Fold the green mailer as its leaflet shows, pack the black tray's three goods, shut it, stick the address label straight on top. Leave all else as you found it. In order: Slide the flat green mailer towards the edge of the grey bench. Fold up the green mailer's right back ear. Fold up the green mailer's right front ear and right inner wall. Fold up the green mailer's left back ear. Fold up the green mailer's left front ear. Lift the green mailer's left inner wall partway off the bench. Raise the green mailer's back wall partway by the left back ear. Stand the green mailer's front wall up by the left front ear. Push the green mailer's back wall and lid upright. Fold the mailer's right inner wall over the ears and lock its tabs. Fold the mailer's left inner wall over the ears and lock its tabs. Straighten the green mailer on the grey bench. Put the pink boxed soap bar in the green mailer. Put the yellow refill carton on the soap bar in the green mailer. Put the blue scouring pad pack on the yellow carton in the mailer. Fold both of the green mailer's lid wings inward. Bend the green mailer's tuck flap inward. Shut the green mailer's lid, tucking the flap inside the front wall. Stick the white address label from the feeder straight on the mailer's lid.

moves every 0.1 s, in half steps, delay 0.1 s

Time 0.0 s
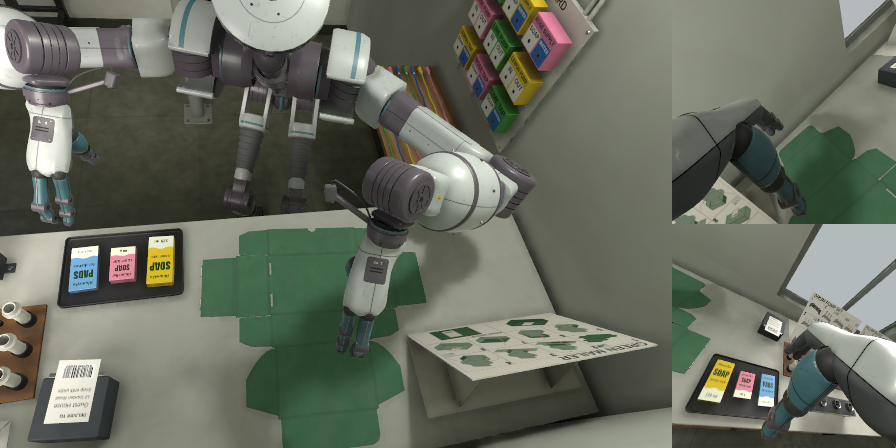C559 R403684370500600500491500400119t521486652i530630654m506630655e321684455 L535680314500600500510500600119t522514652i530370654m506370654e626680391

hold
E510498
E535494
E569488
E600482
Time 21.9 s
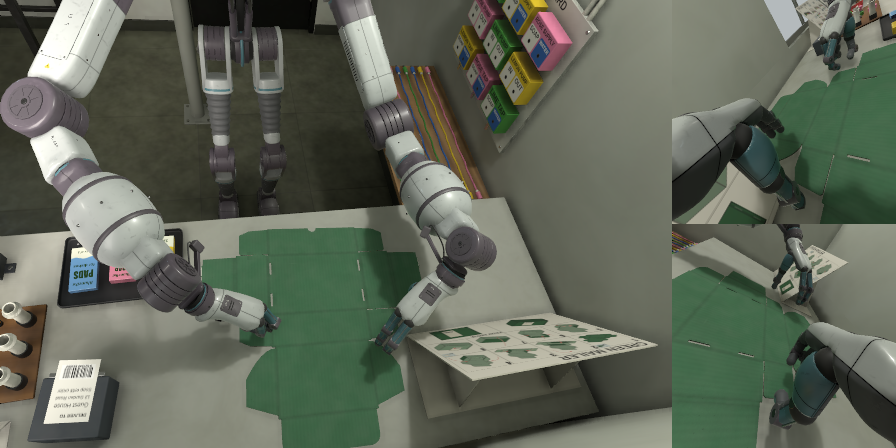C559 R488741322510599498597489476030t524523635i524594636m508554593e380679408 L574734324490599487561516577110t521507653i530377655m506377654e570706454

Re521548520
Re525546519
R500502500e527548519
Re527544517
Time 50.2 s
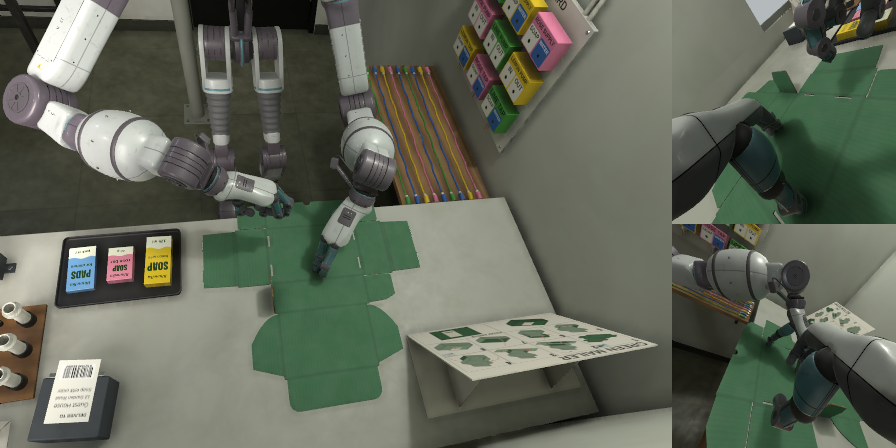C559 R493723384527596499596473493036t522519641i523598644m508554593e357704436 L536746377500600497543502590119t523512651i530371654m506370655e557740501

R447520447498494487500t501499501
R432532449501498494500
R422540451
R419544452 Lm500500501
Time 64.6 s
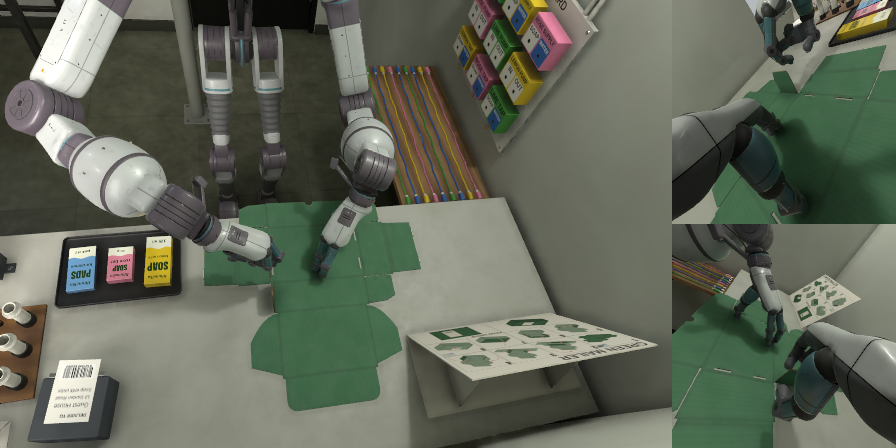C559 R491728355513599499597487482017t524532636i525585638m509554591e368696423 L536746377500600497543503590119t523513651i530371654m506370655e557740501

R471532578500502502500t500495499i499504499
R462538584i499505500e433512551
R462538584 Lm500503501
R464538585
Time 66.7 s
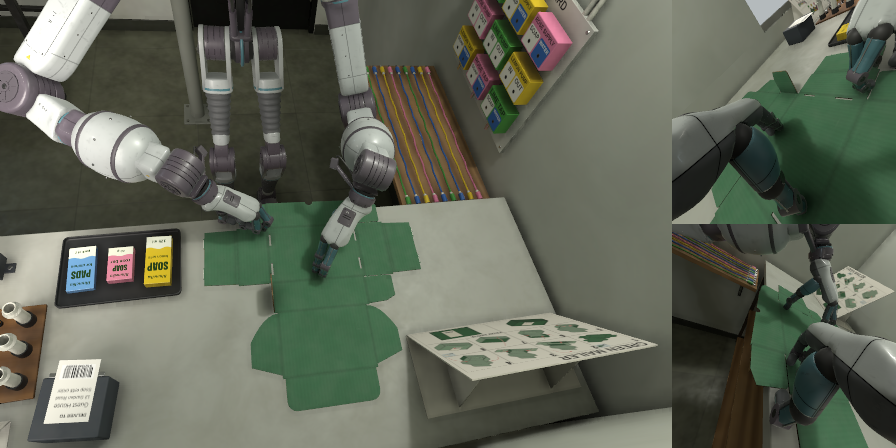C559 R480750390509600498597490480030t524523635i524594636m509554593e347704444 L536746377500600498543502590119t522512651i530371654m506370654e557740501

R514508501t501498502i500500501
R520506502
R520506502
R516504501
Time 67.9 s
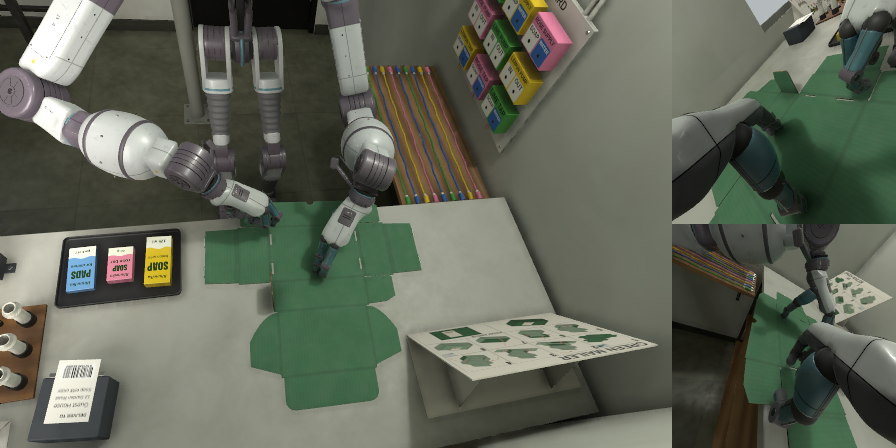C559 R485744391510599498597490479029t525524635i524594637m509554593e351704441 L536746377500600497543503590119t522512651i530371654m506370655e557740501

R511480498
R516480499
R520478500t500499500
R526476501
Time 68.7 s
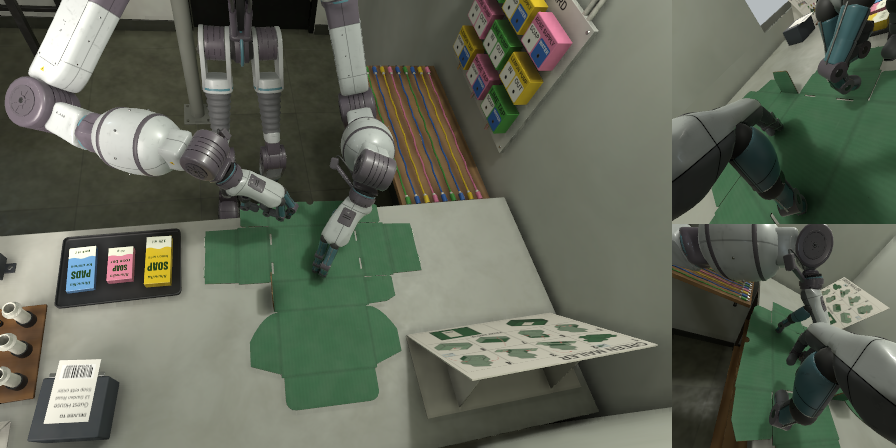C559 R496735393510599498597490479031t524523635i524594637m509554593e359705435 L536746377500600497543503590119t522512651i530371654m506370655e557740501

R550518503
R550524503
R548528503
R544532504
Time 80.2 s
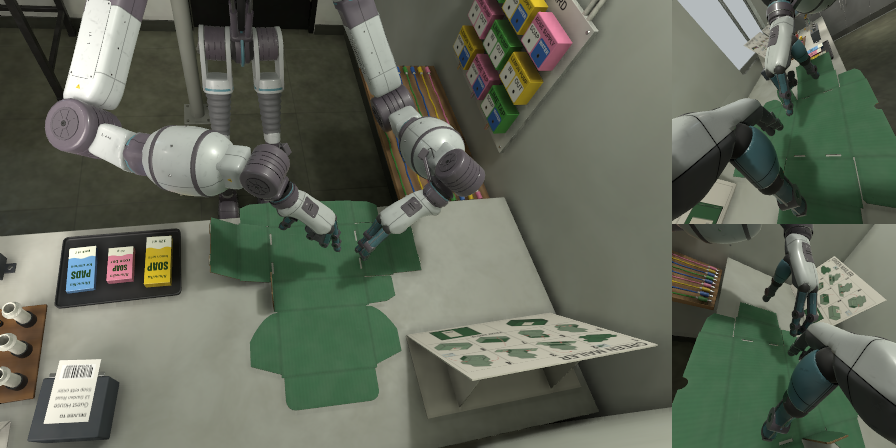C559 R521726374500600501594500465086t521486652i522630653m509554593e390696415 L566725376492600494581510558119t521514652i530371654m506370654e581723489

hold
hold
hold
L500500500
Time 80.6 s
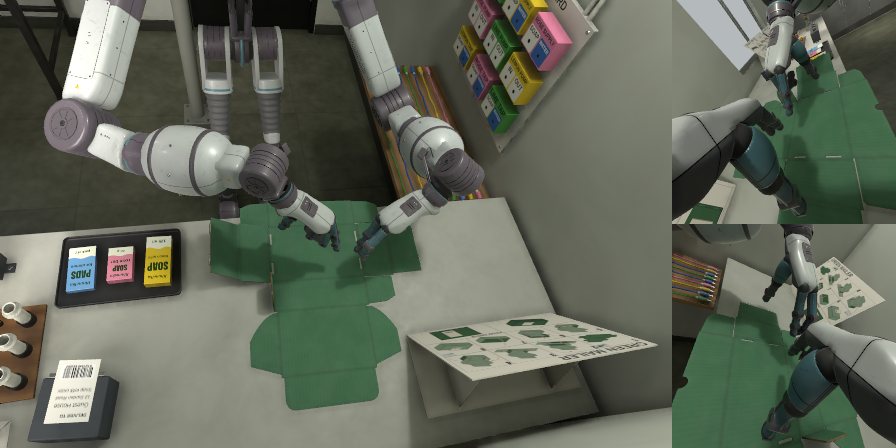C559 R521725374500600500594500465086t521486652i522630653m509554593e390696415 L566725376493600494581509558119t521514652i530371654m506370654e581723489

hold
hold
hold
hold
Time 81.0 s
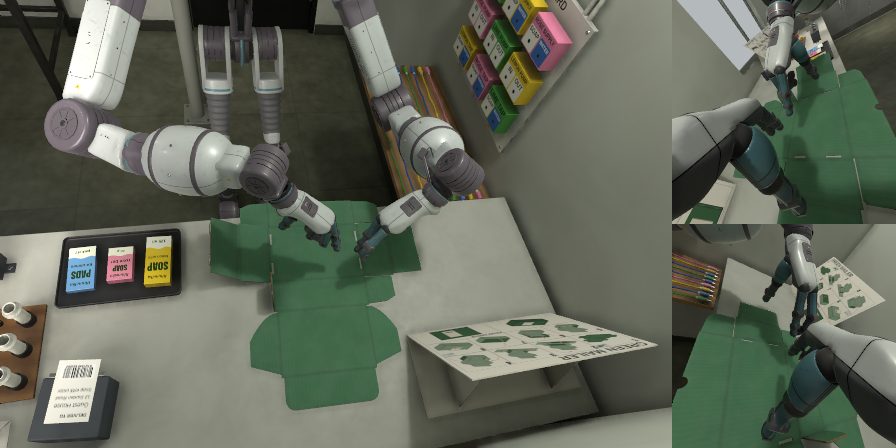C559 R521725374500600500594500465086t521486652i522630653m509554593e390696415 L566725376492600494581509558119t521514652i530371654m506370654e581723489

hold
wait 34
R482494511498498491500i500499500
R466488520495494483500t500504501i499496501
R457484524494492480500t500507502i499493502e425510531
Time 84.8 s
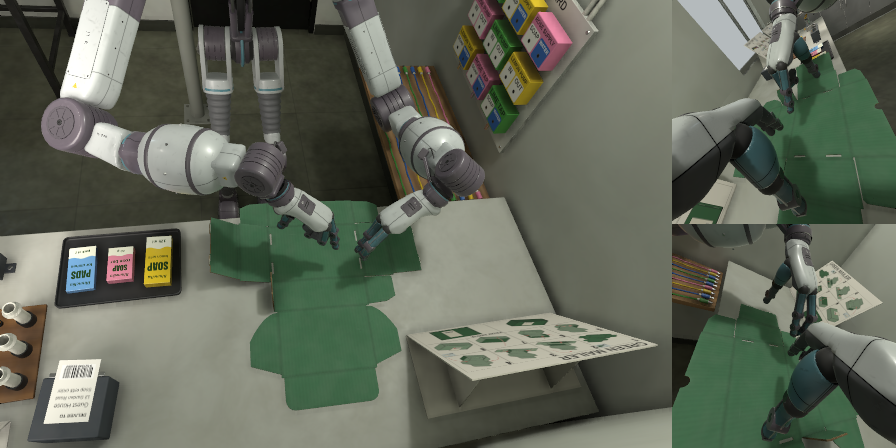C559 R519725375504600499594496466085t521486652i522629653m509554593e387697416 L566725376492600494581510558119t521514652i530371654m506370654e581723489

R457484524494492478500t500510501i500491501
R459486525496492479500t500511501i500490501
R461488523496492479500t500511500i500490500 L496502499500498500500
R463486524496492479500t500510500i500490500 L471510501502486498500
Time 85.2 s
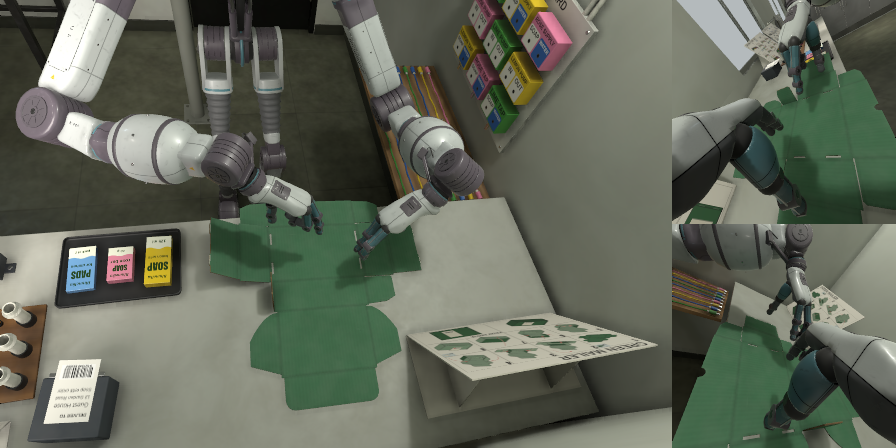C559 R510721380520598495594480472067t521499654i521617655m509554593e371699423 L566725376492600494581510558119t521514652i530371654m506370654e581723489

R461488523495492481500t500509500i500489500 L445520502505474497500
R457492524495492481500t500509499i500489496 L430524503505468495500
R455498524497494483500t500509494i501490490 L428522503503468494500
R454512528t501509489i500496494 L430524503505468497500e448536519
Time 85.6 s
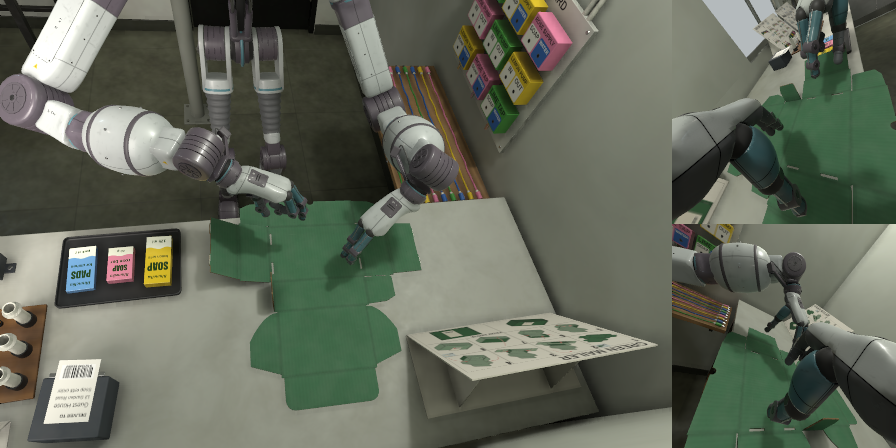C559 R502719385534594492591465479047t521511653i521602652m509554593e358700432 L554729376496600496568505573119t521514652i530371654m506370654e575728492

R454524530t501503495i501498494 L432526503505468497500e444534514
R451530531500500500500t500499499 L438530503503470496500e448530517
R451530531t500501498i500499499 L449534502503474496500e456526518
R451528531t499502496i500500499 L469548502501486496500e470520521
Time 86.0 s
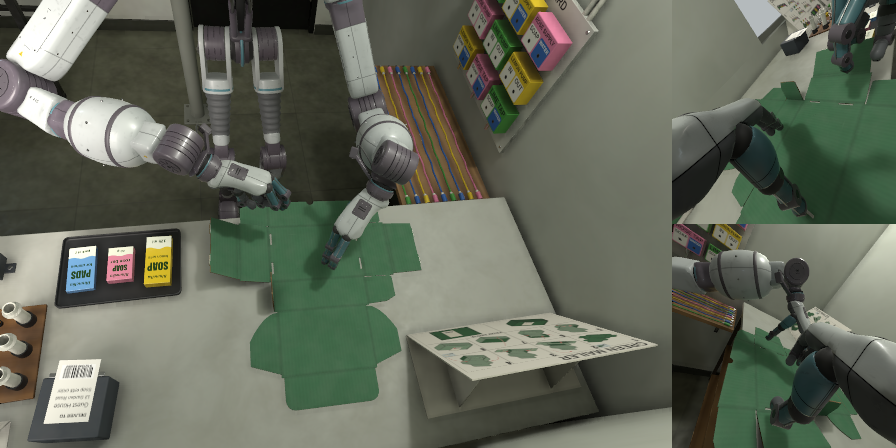C559 R492723392536593492591463480040t522516647i523598644m509554593e346699441 L541735377499600499550502587119t522514652i530371654m506370654e564735495

R451532531t500502496 L490560500500496498500
R458536527 L500564500
R466542520 L502554500
R476554510 L500534500
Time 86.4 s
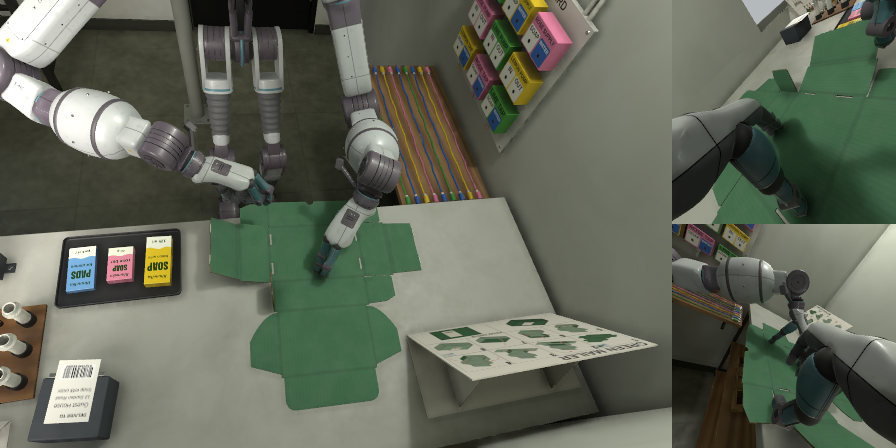C559 R482730398536593492590463480037t522518642i522598644m509554593e335697450 L538746377499600499546501589119t522514652i530371654m506370653e560739500

R486560499
R495540493 Lm500501502
R500514492
hold
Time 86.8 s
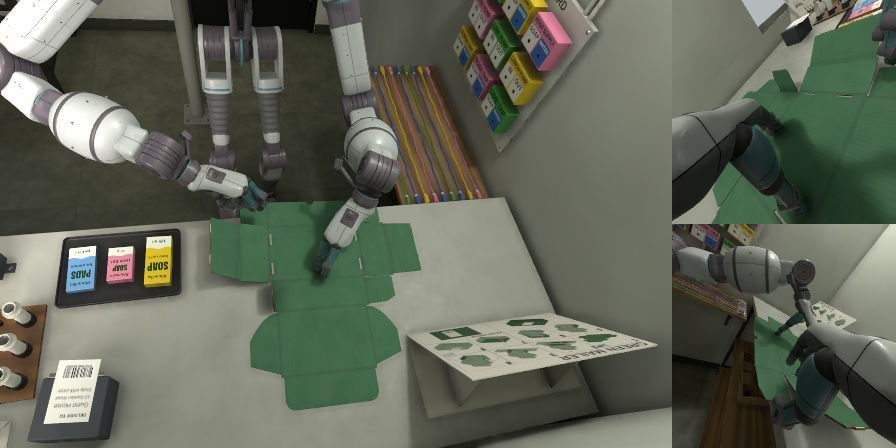C559 R479740399537593492590463480037t522518642i522598644m509554593e333698454 L538746377500600497546503589119t521515651i530371654m506370653e559739501

R502502498 Lt501498501
R503516496
R503534494 L502530500t502499501m500500503
R503542494
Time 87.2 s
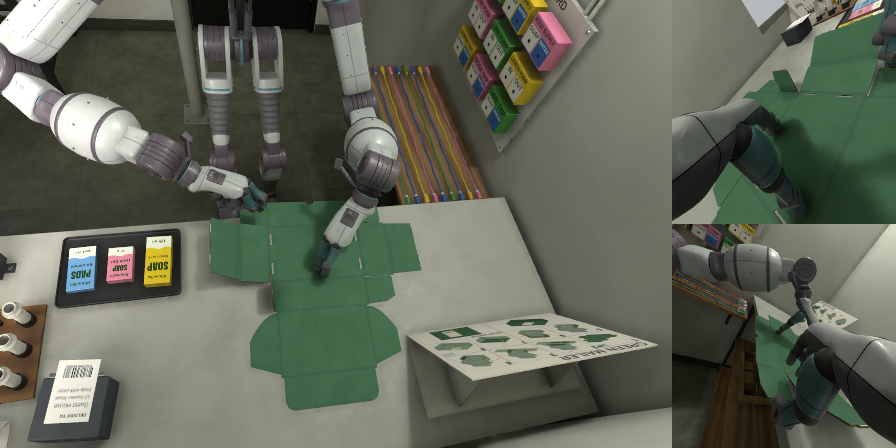C559 R479742399536593492591463480037t522518642i522598644m509554593e333698454 L538746377500600497546503589119t521514652i530371654m506370654e559739501

R503540494
R503524496
hold
Lt502498501
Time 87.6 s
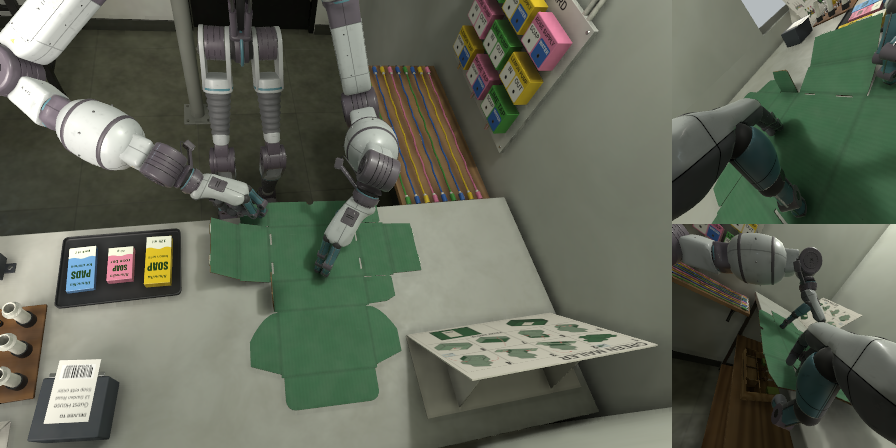C559 R479749399536593492591463480037t522518642i522598644m509554593e334701456 L538746377500600496546504589119t521514651i530371654m506370655e559739502

R501502494 Lm500499501
hold
hold
R511500496 Lt503498500
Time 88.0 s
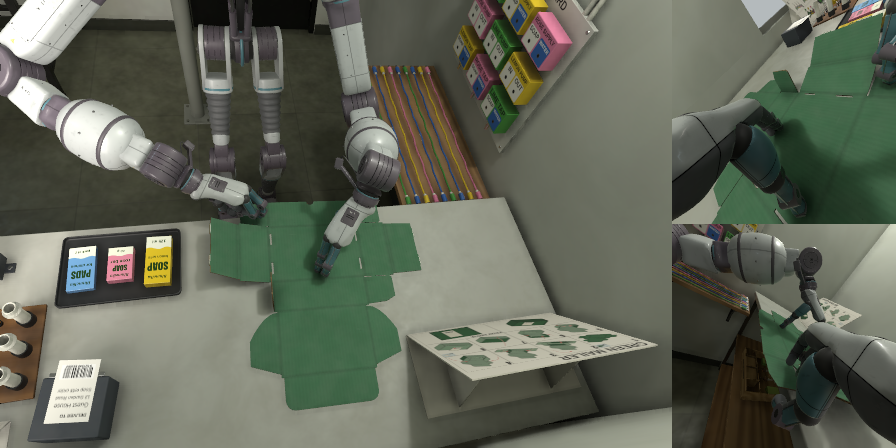C559 R479749399536593492591463480037t522518642i522598644m509554593e334701456 L538746377500600496546503589119t521514652i530371654m506370655e559739502

R523500496 L502528500m500499500
R527498495
R525494497 L500528498
R517490497
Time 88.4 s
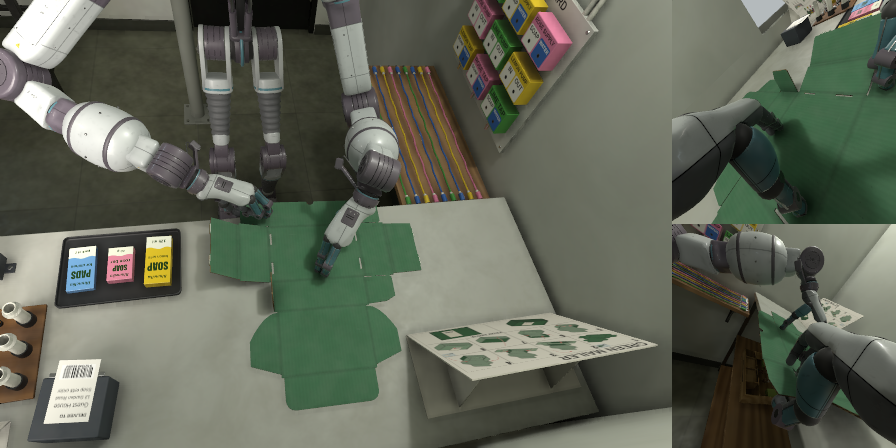C559 R484748399536593492591463480038t522518642i522598644m509554593e337703454 L538746377500600497546503589119t522514651i530371654m506369654e559739501

R513486498 Lt502497501m499500501
R511478498t501500500 Lt502496501
R513468496502500502500 Lt502494501
R517464495503500507500t500502500i500498500
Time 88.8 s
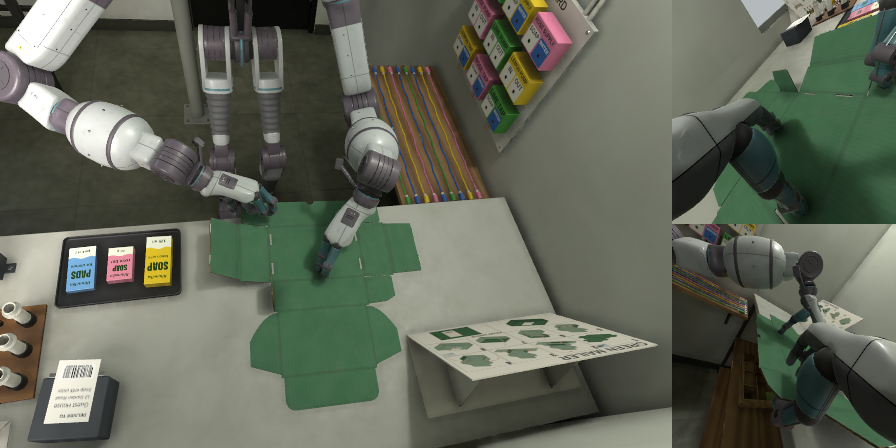C559 R486744399536593492591463480038t522518642i522598644m509554593e339704453 L538746377500600497546503589119t522514651i530371654m506369654e560739501

R523466494502500511500t500506499i500495499m500500498
R532472492503500515500t501511498i502490498m500499496 Lm499501502
R541478489505500519500t501518496i502484496 Lm499502502
R549484489506500523500t501517496i502485496m500500496
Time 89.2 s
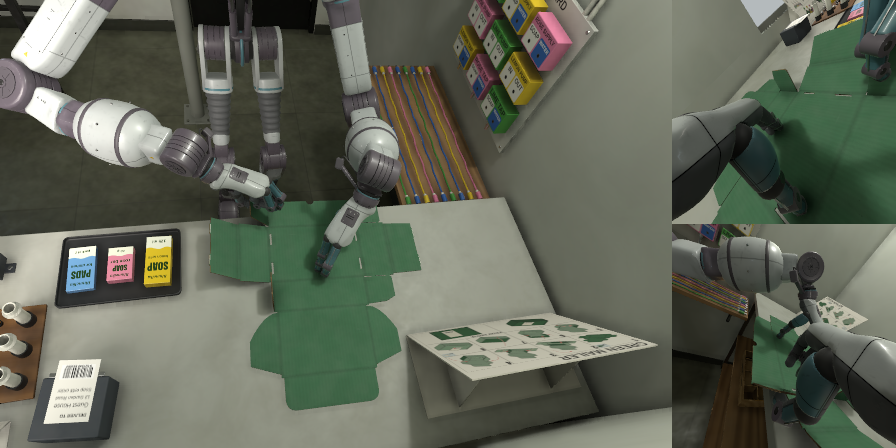C559 R491737399528596494593471479027t523524641i524590642m509554590e344704447 L538746377500600498546502589119t522513651i530371654m506368654e560739501

R553492490506500523500t501518495i502485495m500500496 Lm499503502
R555502488505500519500t501507499i501495499m500500496
R555512490503500515500t499489494i499511496m500501506
R552520492502500509500t500479494i498517497
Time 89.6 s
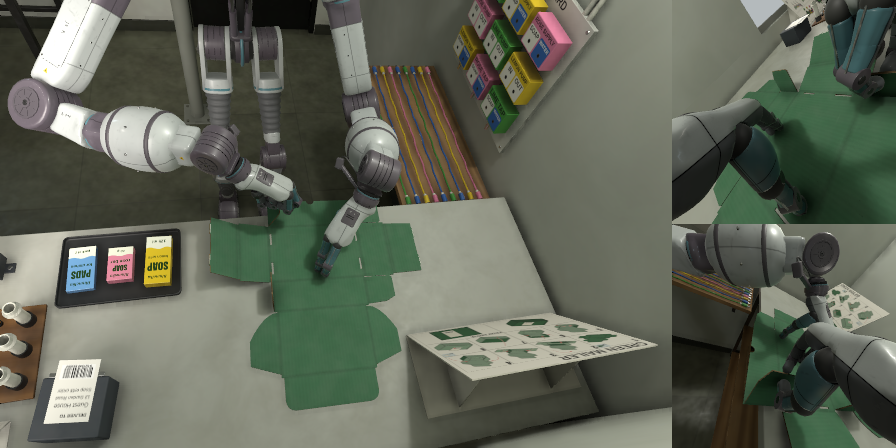C559 R502736398513599497597487478004t524540638i526576638m509554585e360706436 L538746377500600497546503589119t522513651i530371654m506368654e560739501

R550526495501500504500t500477497i498515499 Lm499503502
R543534496t501484498m500500502e540514491 Lt501495501
R539538497 Lm499503502
R531540498t501497498 Lm499504501
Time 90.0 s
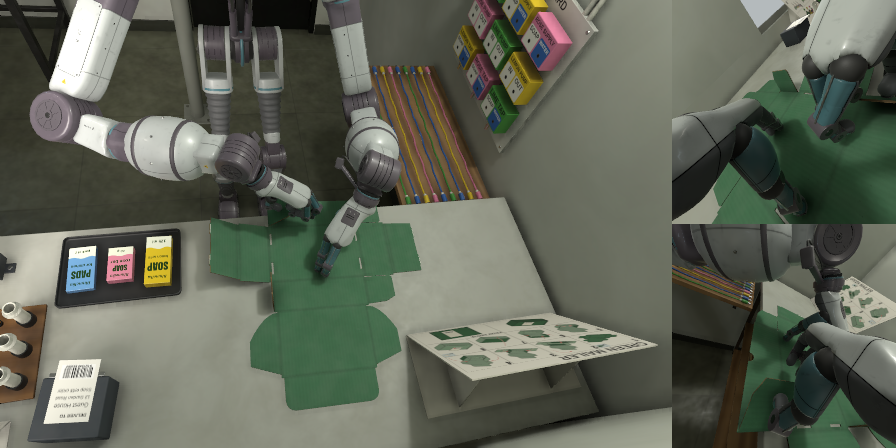C559 R511741397510600498597490478038t524516633i524593637m509554593e372709431 L538746377500600497546503589119t522514651i530371654m506369655e560739501

R521540498t501500498
R513528496t501501499
R505518497t501503498
R489492494t501504499
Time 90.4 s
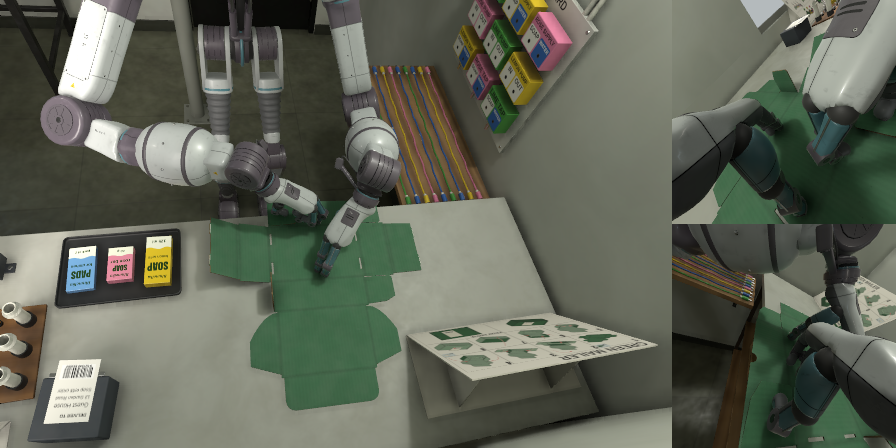C559 R515747397510600498597490478037t525516633i524593637m509554593e376712432 L538746377500600497546503589119t522514651i530371654m505369654e560739501

R469460490t501505498
R450440484t501503500
R438448482t500502501
R441450481t498501503 L504504501
